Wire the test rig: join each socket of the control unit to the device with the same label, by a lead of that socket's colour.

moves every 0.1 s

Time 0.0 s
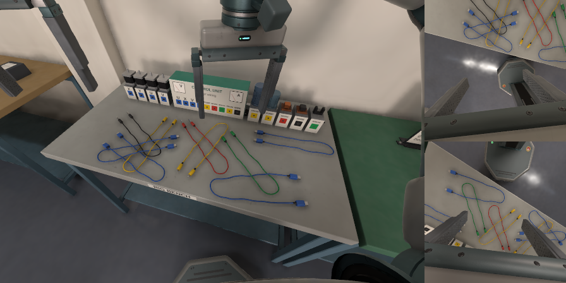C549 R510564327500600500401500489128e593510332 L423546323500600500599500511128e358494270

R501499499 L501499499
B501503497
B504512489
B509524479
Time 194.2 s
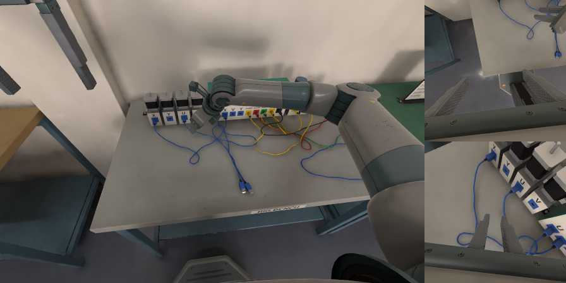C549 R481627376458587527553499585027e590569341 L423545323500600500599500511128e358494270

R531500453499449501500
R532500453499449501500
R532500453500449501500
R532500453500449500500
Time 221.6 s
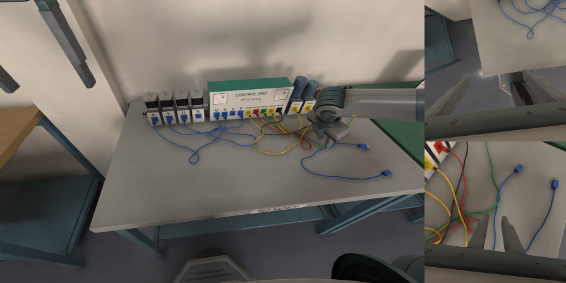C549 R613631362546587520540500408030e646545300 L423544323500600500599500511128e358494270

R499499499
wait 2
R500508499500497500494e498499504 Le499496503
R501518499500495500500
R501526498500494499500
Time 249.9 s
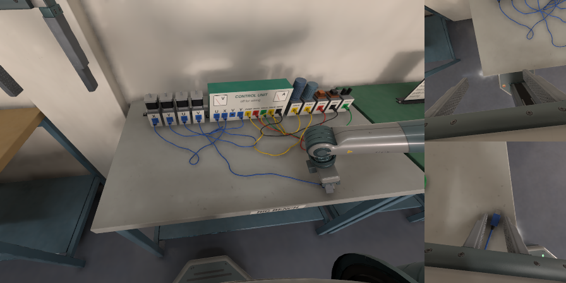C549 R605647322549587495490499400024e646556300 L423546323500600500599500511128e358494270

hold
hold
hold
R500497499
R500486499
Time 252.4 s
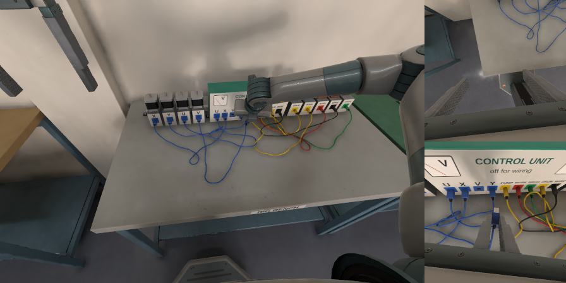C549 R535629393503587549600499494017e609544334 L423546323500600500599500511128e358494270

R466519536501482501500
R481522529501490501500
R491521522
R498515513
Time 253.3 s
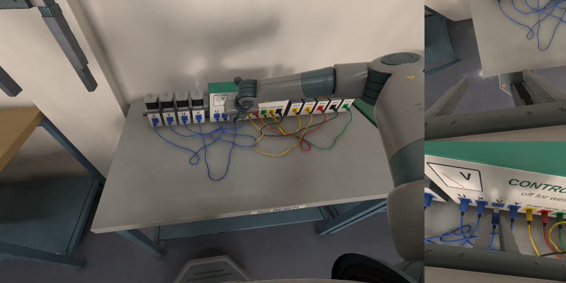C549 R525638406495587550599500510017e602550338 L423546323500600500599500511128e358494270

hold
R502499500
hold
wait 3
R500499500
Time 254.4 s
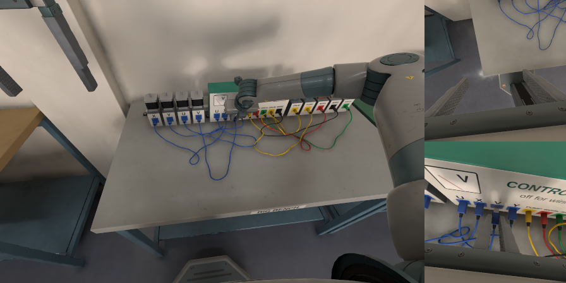C549 R526638407495587550599500510017e601551338 L423546323500600500599500511128e358494270

R499499506e495498502
R499499510
R499498514
R498498517501500500500
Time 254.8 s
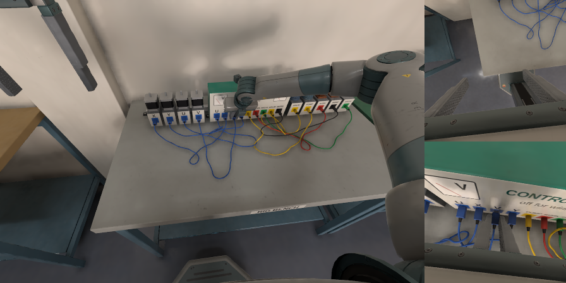C549 R525638410495587549599500510017e600550339 L423546323500600500599500511128e358494270

R498498518
R498498517
R499498513
R500498505503500501500
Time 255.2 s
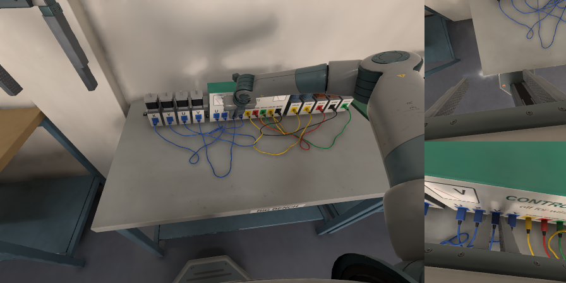C548 R525638413495588548599500510017e598550341 L423546323500600500599500511128e358494272

R501499498
R501499497
hold
hold
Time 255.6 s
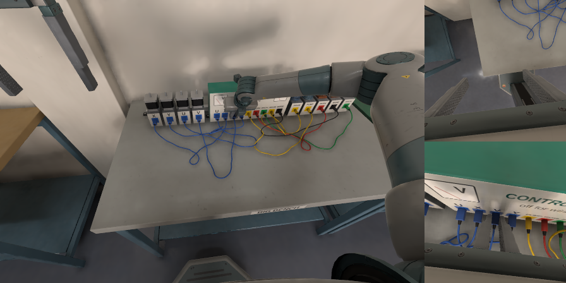C549 R525638410494587550599500510017e600550339 L423546323500600500599500511128e358494270

hold
R500498498
hold
R500498498500500500510
hold
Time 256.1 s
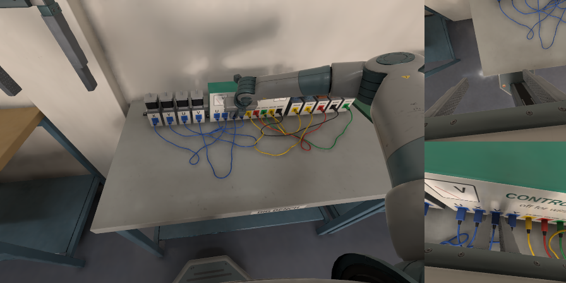C549 R525638411494586550599500510017e600550339 L423546323500600500599500511128e358494269

hold
hold
R501494496
R502483490e504489498
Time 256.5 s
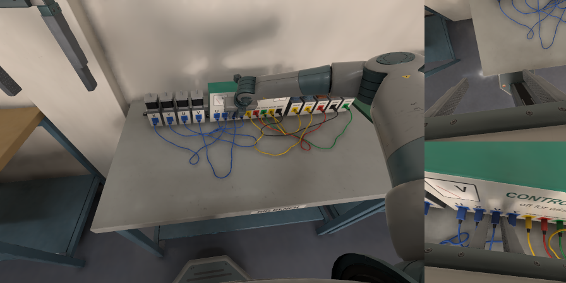C549 R525638410494586550599500510027e600550339 L423546323500600500599500511128e358494270

R509474481e514482493
R520470472e525479487
R535477466499500500500
R549486464
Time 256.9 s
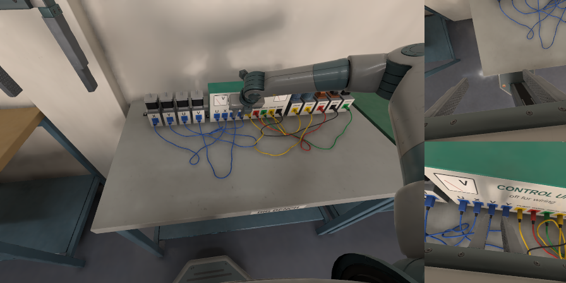C549 R531630403495586550599500510027e608544335 L423546323500600500599500511128e358494270

R558495464
R563499464e558501459
R563500464e555501456
R563500463e554502451
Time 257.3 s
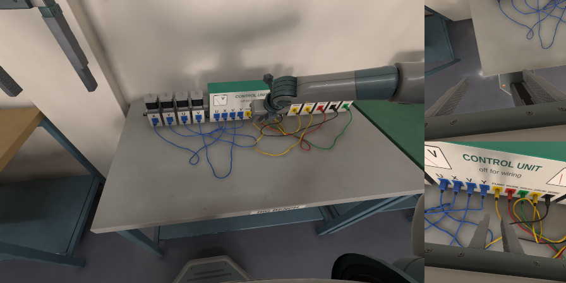C549 R551628390494587550599501510027e627544321 L423546323500600500599500511128e358494270

R563501463e552504447
R563501463e551506442
R563500464e548507438
R563501463e543509435
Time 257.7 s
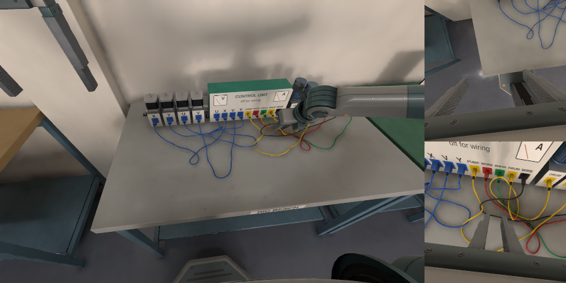C549 R572629378494587550599501510027e645546301 L423546323500600500599500511128e358494270

R563501464e540511431
R562500464e536512428
R562499464
R562499463
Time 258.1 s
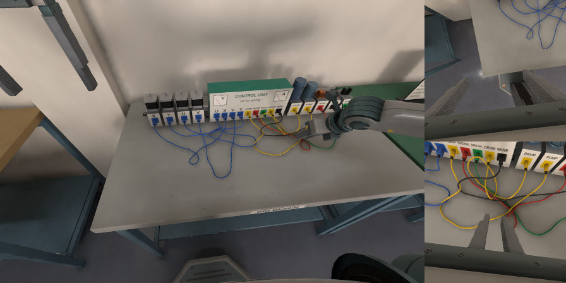C549 R593629366494587550599501511027e658550276 L423546323500600500599500511128e358494270

R561494464500499499503
R558484465
R550476469
R538474475
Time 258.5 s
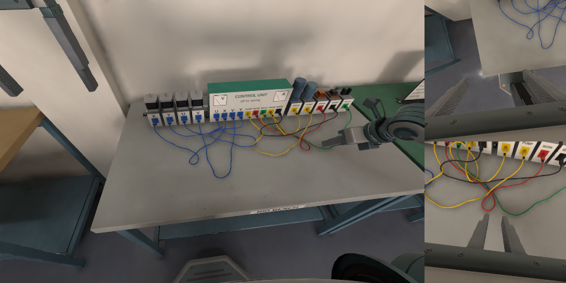C549 R613625355494587550599500511030e663556250 L423546323500600500599500511128e358494271

R524479483
R512488491
hold
hold
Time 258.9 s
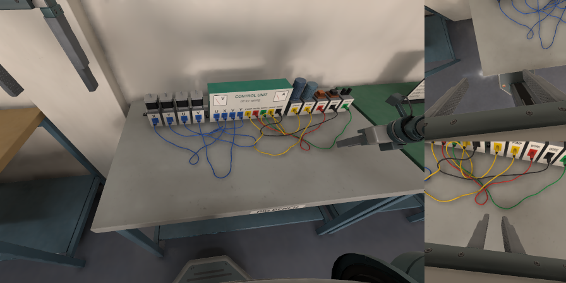C549 R620620350494587550599500512030e664558242 L423546323500600500599500511128e358494271

R499498500
R499498499
hold
hold
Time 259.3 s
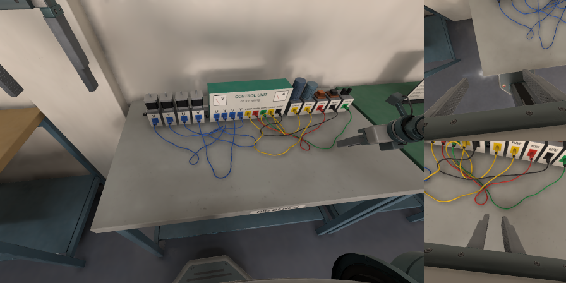C549 R620620350494587549599500511030e664558242 L423546323500600500599500511128e358494271

R498499499
R498498499
hold
hold
hold
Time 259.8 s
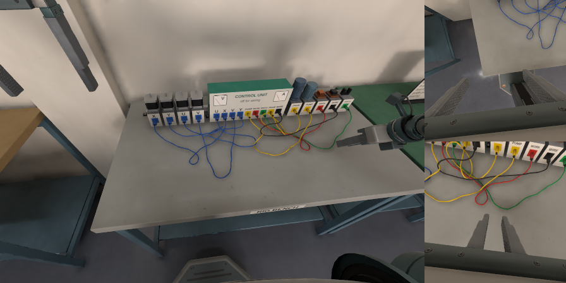C549 R619620350494587549599500511030e664558242 L423546323500600500599500511128e358494271

hold
R499499499
hold
hold
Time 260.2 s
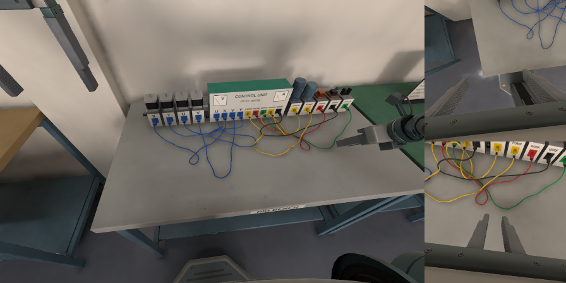C549 R619620350494587549599500511030e664558242 L423546323500600500599500511128e358494271

hold
hold
hold
hold
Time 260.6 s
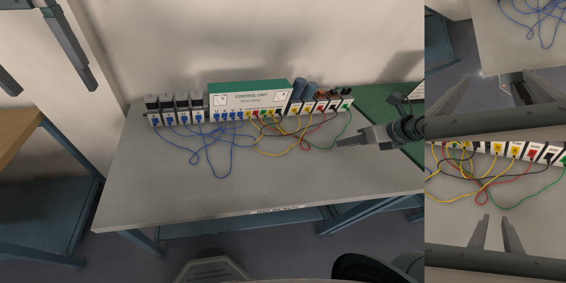C549 R619620350494587549599500511030e664558242 L423546323500600500599500511128e358494271

done
